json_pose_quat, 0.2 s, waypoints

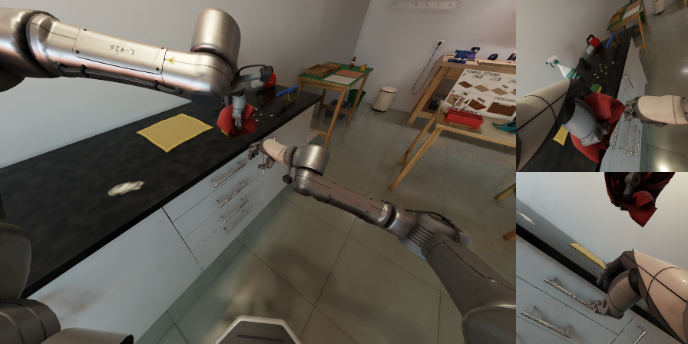R 643 54 162, 34 46 -82, 48 67 57, 32, tips 15 27 134, 25 75 135, 7 75 136, -11 75 131. L 601 99 335, 1 0 -100, -100 -9 -1, 5, tips 17 -38 131, 23 -66 132, 7 -53 136, -12 -52 132. Base. Head 5 43. Camera 139 7 583, 73 6 -69, 8 -100 0
{"right": {"position": [0.643, 0.054, 0.162], "rotation": [0.093, 0.292, 0.908, 0.285], "gripper": 0.032, "thumb": [0.015, 0.027, 0.134], "index": [0.025, 0.075, 0.135], "middle": [0.007, 0.075, 0.136], "ring": [-0.011, 0.075, 0.131]}, "left": {"position": [0.601, 0.099, 0.335], "rotation": [0.002, -0.738, 0.675, -0.002], "gripper": 0.005, "thumb": [0.017, -0.038, 0.131], "index": [0.023, -0.066, 0.132], "middle": [0.007, -0.053, 0.136], "ring": [-0.012, -0.052, 0.132]}, "base": [0.000, 0.000, 0.000], "head": [0.081, 0.750]}

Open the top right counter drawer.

{"right": {"position": [0.645, 0.110, 0.140], "rotation": [0.094, 0.288, 0.905, 0.300], "thumb": [0.015, 0.026, 0.134], "index": [0.025, 0.074, 0.136], "middle": [0.006, 0.075, 0.135]}, "left": {"rotation": [0.001, -0.737, 0.676, 0.003], "gripper": 0.000, "thumb": [0.016, -0.052, 0.126], "index": [0.023, -0.065, 0.132], "middle": [0.006, -0.043, 0.131], "ring": [-0.012, -0.051, 0.132]}, "base": [0.000, 0.000, -0.001], "head": [0.083, 0.750]}
